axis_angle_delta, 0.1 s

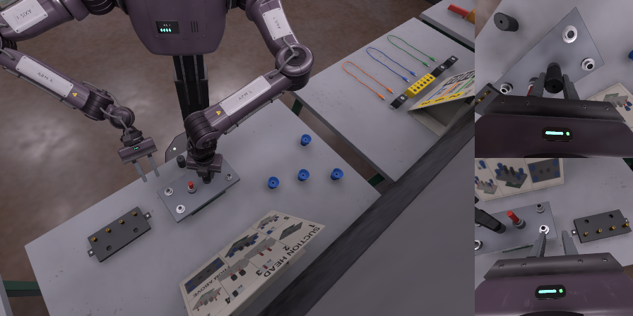R 476 -148 159, 69 27 -67, 37 -93 0, 32. L 479 39 136, 0 0 -100, 23 97 0, 33. Base. Camera 843 54 923, -47 12 -88, 13 99 6

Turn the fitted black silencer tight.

right position: -0.1 0.0 -0.1
left position: -0.1 0.0 -0.1; rotation: 0.00 0.00 -1.00 27.3; gripper: 2.8
base: 0.0 0.0 0.0
